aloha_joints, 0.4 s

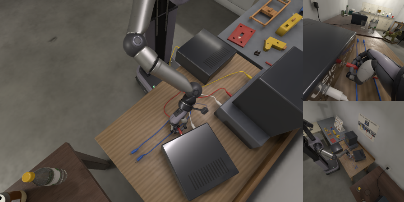R joints 67 52 84 81 28 80 -13, 572 -363 805, 59 -15 -80, -25 -97 0, 2, tips 13 27 90, 15 47 92, 5 38 54, -9 36 48. Torso joints 776. Base. Camera 651 -557 1560, -34 22 -92, 57 82 -2
[1.170, 0.899, 1.465, 1.422, 0.486, 1.399, -0.225, 0.03, 0.013, 0.027, 0.090, 0.015, 0.047, 0.092, 0.005, 0.038, 0.054, -0.009, 0.036, 0.048, 0.776, 0.000, 0.000, 0.000]

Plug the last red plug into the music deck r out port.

[1.174, 0.880, 1.467, 1.384, 0.491, 1.386, -0.236, 0.00, 0.017, 0.040, 0.084, 0.018, 0.035, 0.084, 0.005, 0.038, 0.054, -0.009, 0.036, 0.048, 0.776, 0.000, 0.000, 0.000]
